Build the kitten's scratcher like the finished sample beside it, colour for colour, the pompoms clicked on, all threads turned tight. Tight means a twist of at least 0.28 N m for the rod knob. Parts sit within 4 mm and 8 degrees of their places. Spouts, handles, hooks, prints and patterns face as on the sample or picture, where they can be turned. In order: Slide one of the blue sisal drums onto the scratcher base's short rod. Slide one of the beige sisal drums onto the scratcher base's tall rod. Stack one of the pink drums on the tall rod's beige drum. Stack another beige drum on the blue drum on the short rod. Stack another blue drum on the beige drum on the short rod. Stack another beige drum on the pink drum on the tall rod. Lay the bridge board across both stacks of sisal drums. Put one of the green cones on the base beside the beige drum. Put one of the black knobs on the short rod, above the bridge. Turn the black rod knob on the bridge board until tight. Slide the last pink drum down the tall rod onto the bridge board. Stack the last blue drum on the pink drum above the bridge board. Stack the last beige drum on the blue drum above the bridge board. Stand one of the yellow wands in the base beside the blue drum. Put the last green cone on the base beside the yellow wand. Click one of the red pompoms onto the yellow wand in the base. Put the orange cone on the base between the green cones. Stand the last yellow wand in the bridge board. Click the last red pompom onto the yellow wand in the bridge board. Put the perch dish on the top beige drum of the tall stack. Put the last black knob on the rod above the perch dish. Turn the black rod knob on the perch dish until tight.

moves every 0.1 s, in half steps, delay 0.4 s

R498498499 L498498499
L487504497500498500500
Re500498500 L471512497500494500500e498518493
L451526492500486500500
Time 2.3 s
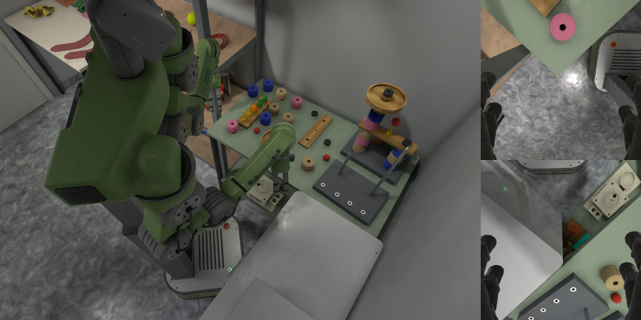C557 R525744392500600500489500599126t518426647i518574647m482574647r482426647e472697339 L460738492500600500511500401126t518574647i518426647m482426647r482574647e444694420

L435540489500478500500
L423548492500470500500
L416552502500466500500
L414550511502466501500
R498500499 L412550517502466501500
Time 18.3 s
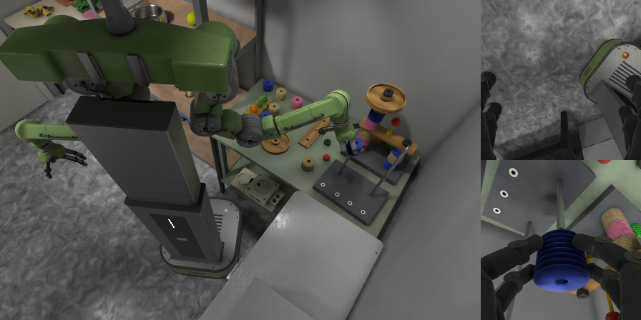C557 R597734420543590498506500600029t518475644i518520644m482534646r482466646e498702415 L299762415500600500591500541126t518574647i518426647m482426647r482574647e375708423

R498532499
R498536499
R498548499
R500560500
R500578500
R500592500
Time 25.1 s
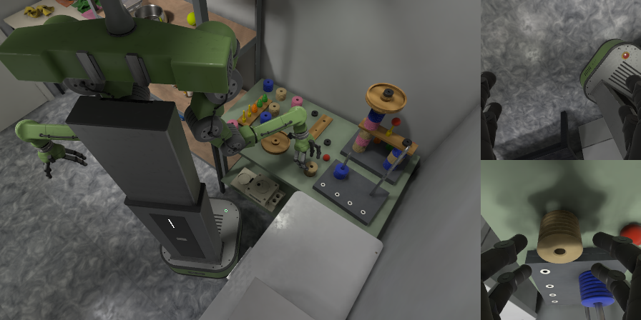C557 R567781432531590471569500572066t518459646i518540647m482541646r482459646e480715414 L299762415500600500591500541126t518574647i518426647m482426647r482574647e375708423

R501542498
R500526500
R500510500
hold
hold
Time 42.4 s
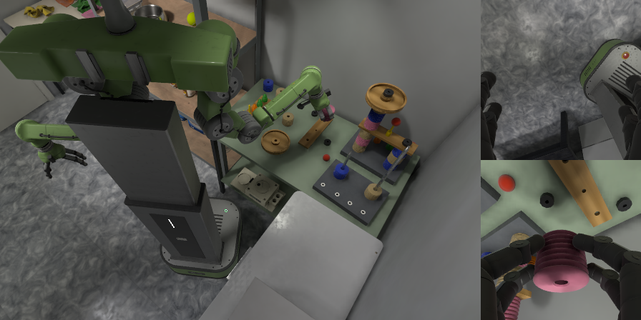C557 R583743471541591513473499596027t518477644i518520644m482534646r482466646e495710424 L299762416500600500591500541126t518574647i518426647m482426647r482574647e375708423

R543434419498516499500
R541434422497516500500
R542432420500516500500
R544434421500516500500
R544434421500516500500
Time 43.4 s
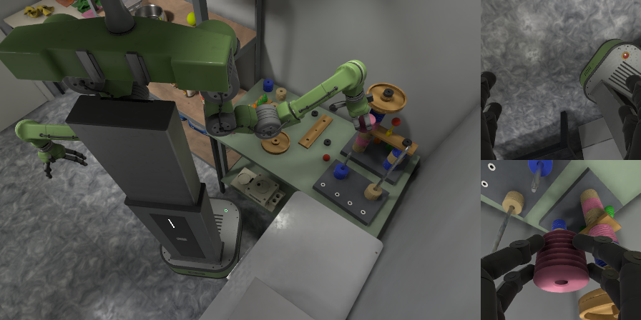C557 R605710429542591501500499600027t518477644i518520644m482534646r482466646e515695419 L299762415500600500591500541126t518574647i518426647m482426647r482574647e375708423

R549438424498516499500
R548448425498516499500e546442471 Le500502500
R543464434498514499500
R531496455
R515520476500506497500
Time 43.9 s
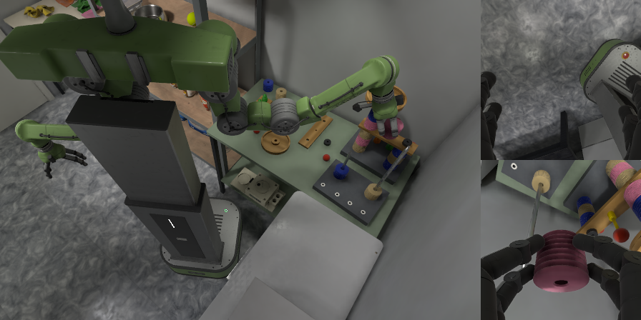C557 R617693409542591495513499599027t518477644i518520644m482534646r482466646e529681412 L299762415500600500591500541126t518574647i518426647m482426647r482574647e375708423

R502522494
R497506500
hold
hold
hold
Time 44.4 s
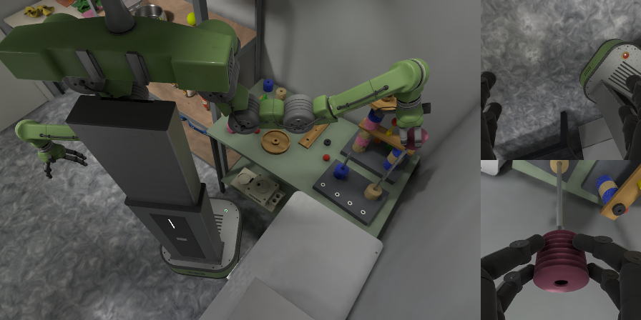C557 R627688395541591491523500597027t518477644i518520644m482534646r482466646e537673407 L299762415500600500591500541126t518574647i518426647m482426647r482574647e375708423

hold
hold
R496498502
hold
hold
hold
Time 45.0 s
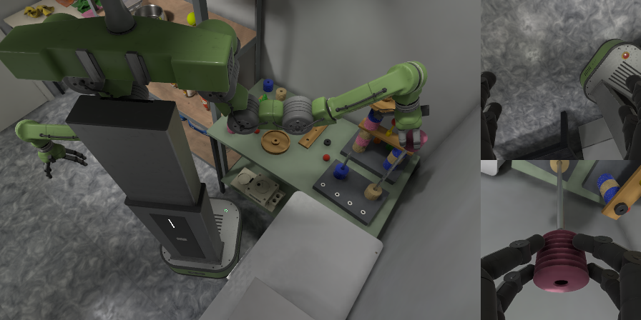C557 R627689395542590491523500597027t518477644i518520644m482534646r482466646e537674407 L299762415500600500591500541126t518574647i518426647m482426647r482574647e375708423

R497510500
R497524500
R497536500
R497540500
R497560500
R497576500
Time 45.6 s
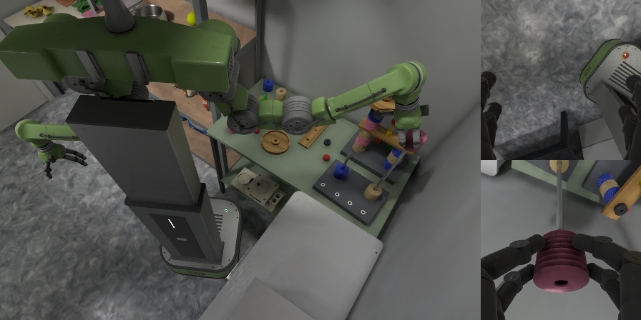C557 R627690395542590491523500597027t518477644i518520644m482534646r482466646e536675407 L299762415500600500591500541126t518574647i518426647m482426647r482574647e375708423

R497598500
R497608500
R497614500
R497612500
R497614500
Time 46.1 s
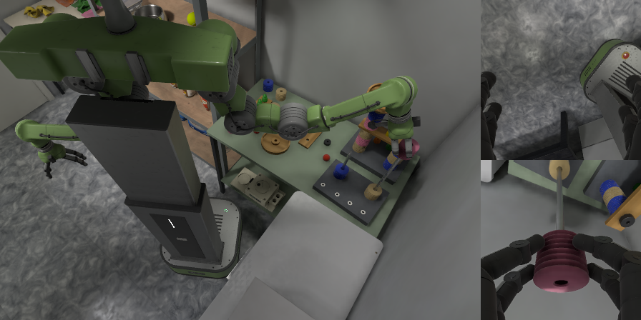C557 R627704395541591491523500597027t518477644i518520644m482534646r482466646e533683407 L299762415500600500591500541126t518574647i518426647m482426647r482574647e375708423

R497614500
R497614500
R497614500
R497610500
R497602500
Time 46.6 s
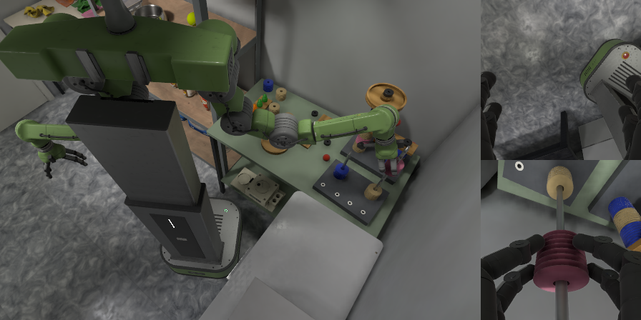C557 R627733395541591491523500597027t518477644i518520644m482534646r482466646e527696408 L299762415500600500591500541126t518574647i518426647m482426647r482574647e375708423

R497580500
R497556500
R497528500
hold
hold
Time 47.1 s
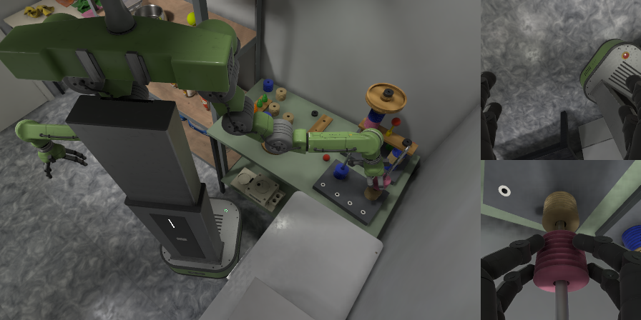C557 R627762395541591491523499597027t518477644i518520644m482534646r482466646e524703408 L299762415500600500591500541126t518574647i518426647m482426647r482574647e375708423

hold
hold
R497496500t500496501i500505501m500490498r500510498
Rt500488502i500514503m500500499r500501500
Rt500484502i500520502m500506500r500494500
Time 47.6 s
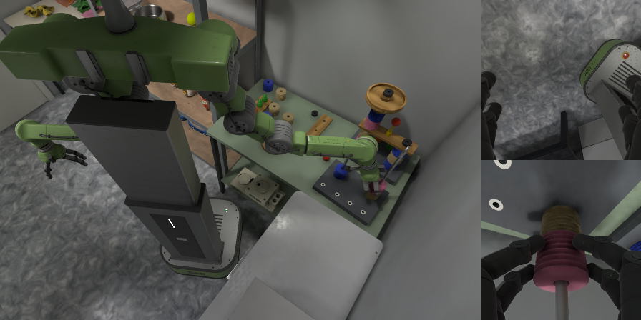C557 R627770395542590490523500597027t518477644i518520644m482534647r482466646e524704408 L299762415500600500591500541126t518574647i518426647m482426647r482574647e375708423

Rt500487501m500507500r500493500
Ri500509500m500506500r500494500
Rm500503500r500497500
R497496500
R492482501
R483462504
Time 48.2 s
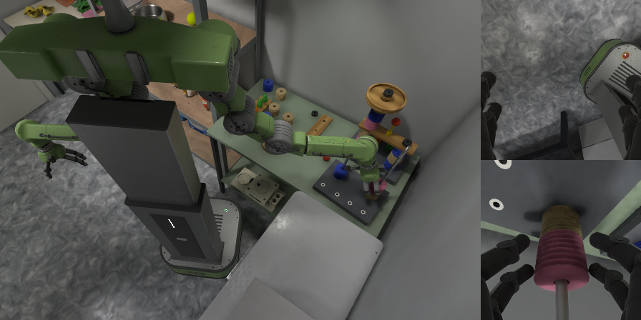C557 R627769395542590491523499597062t518460646i518538646m482540646r482460647e524704408 L299762415500600500591500541126t518574647i518426647m482426647r482574647e375708423

R474438509500496500500
R464424517499494502500
R460414531499488502500
R458414549500484500500
R457422566500482500500
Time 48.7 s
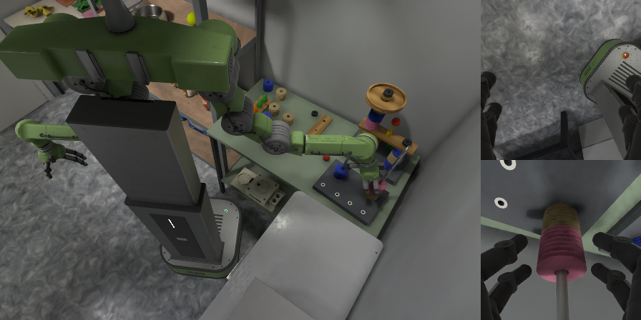C557 R624764396542590491523499597065t518459646i518540646m482541646r482459647e522705408 L300762415500600500591500541126t518574647i518426647m482426647r482574647e375708423

R455432577502482501500
R451446587500482503500
R450458592499480502500
R448472595500480500500
R445480598502480501500
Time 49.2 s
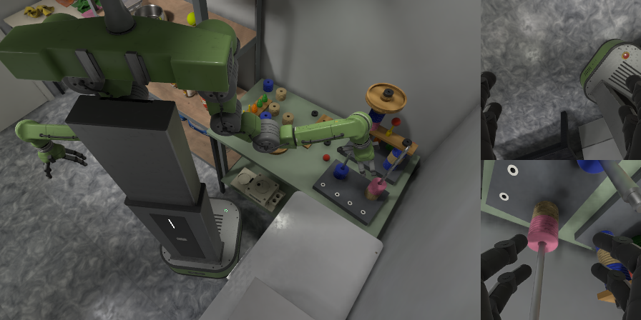C557 R614744407543590495511500599065t518459646i518540646m482541646r482459647e513706411 L299762415500600500591500541126t518574647i518426647m482426647r482574647e375708423

R444490597502482501500
R442498595502482501500
R441506594502480501500
R438512594502480501500
R438518591500480500500
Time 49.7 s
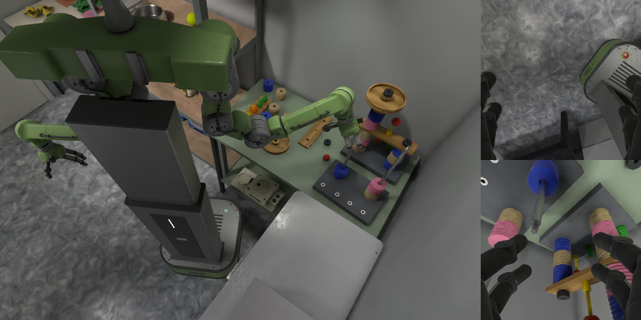C557 R601736431543590502495500600065t518459646i518540646m482541646r482459647e505707417 L299762415500600500591500541126t518574647i518426647m482426647r482574647e375708423

R437524589500482500500e462504504 Le500502500
R437528586502482501500
R436532584502480501500
R435538582502480501500
R437540580500482500500
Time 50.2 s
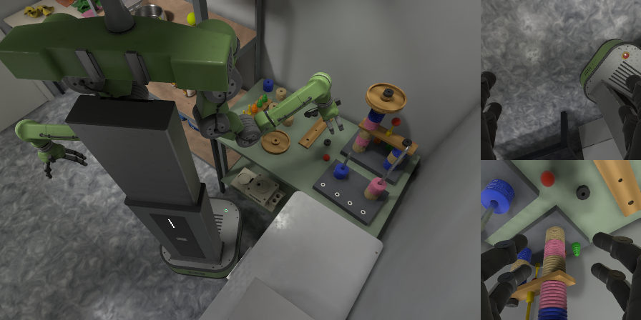C557 R587738453542590508480500598065t518459646i518540646m482541646r482459647e495710420 L299762415500600500591500541126t518574647i518426647m482426647r482574647e375708423

R437546577500482500500
R436550574502480501500
R437556570502480501500
R439560569503480500500
R441566563503482500500
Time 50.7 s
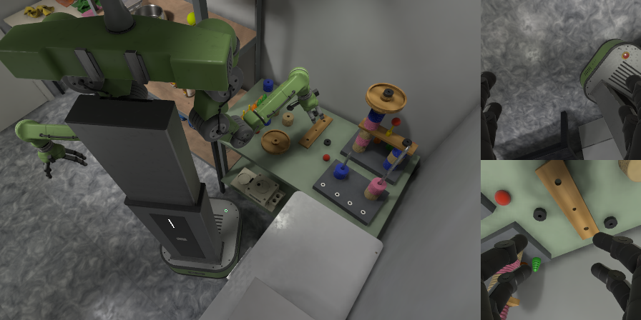C557 R569748476540591515463501593065t518459646i518540646m482541646r482459647e487712421 L299762415500600500591500541126t518574647i518426647m482426647r482574647e375708423

R445572558502482501500
R453578549502482501500
R461578540502484501500
R474568525502490501500
R488550511
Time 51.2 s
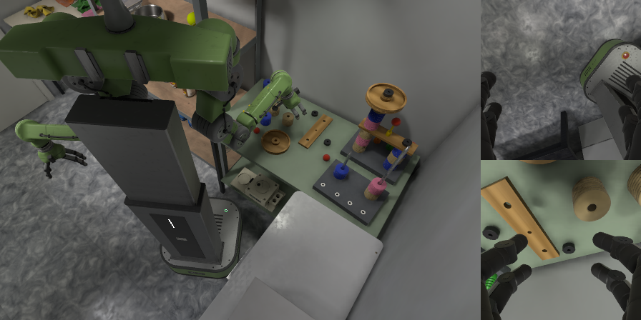C557 R553763494537591521448501586065t518459646i518540646m482541646r482459647e483715421 L299762416500600500591500541126t518574647i518426647m482426647r482574647e375708423

R496528502
R500508500501498498500
hold
hold
hold
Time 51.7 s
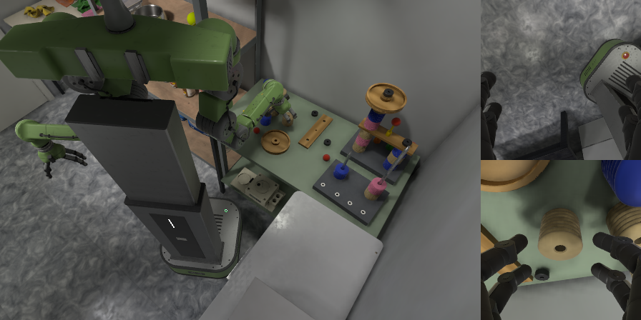C557 R545780502534591525441500581065t518459646i518540646m482541646r482459647e483717422 L299762416500600500591500541126t518574647i518426647m482426647r482574647e375708423

R501500498
R501510498
R501530498
R501544498
R500548497
R501534498
